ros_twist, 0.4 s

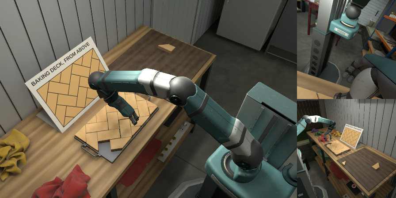R 202 -472 156, -30 -1 -95, 4 100 -3, 38, tips 15 20 124, 21 73 125, 4 73 125. Base. Camera 672 76 1114, -47 -45 -76, -71 70 3

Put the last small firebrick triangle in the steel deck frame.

twist: {linear: {x: 0.000, y: 0.000, z: 0.000}, angular: {x: 0.00, y: 0.00, z: 0.00}}
gripper: {position: 0.038}
thumb: {thumb_x: 0.000, thumb_y: 0.000, thumb_z: 0.000}
index: {index_x: 0.000, index_y: 0.000, index_z: 0.000}
middle: {middle_x: 0.000, middle_y: 0.000, middle_z: 0.000}
cmd_vel: {linear: {x: -0.313, y: -0.002}, angular: {z: 0.045}}
